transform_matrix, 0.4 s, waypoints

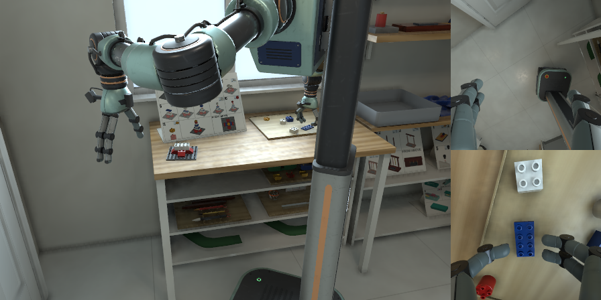R 82 -682 30, 0 1 -100, 88 -48 0, 43, tips 0 -31 129, 12 29 131, -12 30 130. L 367 395 336, 0 0 -100, 0 -100 0, 126, tips 0 75 145, 12 -74 147, -12 -74 147. Base. Camera -182 1078 717, 34 -84 -43, -93 -37 -1
right matrix: 0.479 0.878 0.003 0.082 0.878 -0.479 0.006 -0.682 0.006 0.000 -1.000 0.030; gripper: 0.043; thumb: 0.000 -0.031 0.129; index: 0.012 0.029 0.131; middle: -0.012 0.030 0.130
left matrix: 1.000 0.000 -0.002 0.367 0.000 -1.000 0.000 0.395 -0.002 0.000 -1.000 0.336; gripper: 0.126; thumb: 0.000 0.075 0.145; index: 0.012 -0.074 0.147; middle: -0.012 -0.074 0.147
base: 0.000 0.000 0.000

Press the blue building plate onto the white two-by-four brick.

right matrix: 0.484 0.875 0.002 0.081 0.875 -0.484 0.000 -0.680 0.002 0.002 -1.000 0.007; thumb: 0.000 -0.030 0.129; index: 0.012 0.030 0.131
left matrix: 1.000 0.000 -0.001 0.367 0.000 -1.000 0.000 0.395 -0.001 0.000 -1.000 0.336
